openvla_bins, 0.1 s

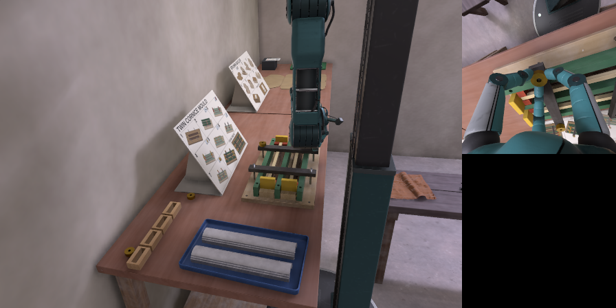R 330 -34 1303, 7 88 48, -91 25 -33, 22, tips 0 -19 152, 17 10 153, -17 10 152. Base. Camera 701, -8 -88 -47

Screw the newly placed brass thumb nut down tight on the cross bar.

128 128 128 131 164 147 33 128 129 127 127 128 126 129 127 127 128 128 128
